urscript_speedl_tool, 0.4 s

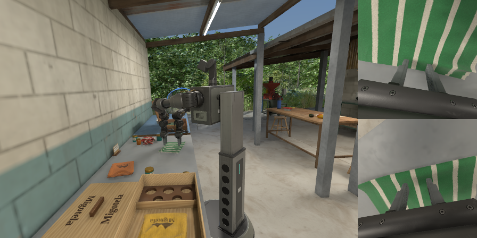R -22 561 1596, -1 100 1, -27 0 -96, 39. L -167 562 1637, 2 100 0, -27 0 -96, 38. Base. Camera 602, -1 19 98, 100 5 0

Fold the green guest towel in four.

speedl(in_tool([0.000, -0.001, 0.043, 0.00, 0.01, 0.00]), a=5) # right
rq_move(164) # right
speedl(in_tool([-0.001, 0.000, 0.045, -0.01, -0.02, 0.00]), a=5) # left
rq_move(166) # left
set_base([0.000, 0.000, 0.000])
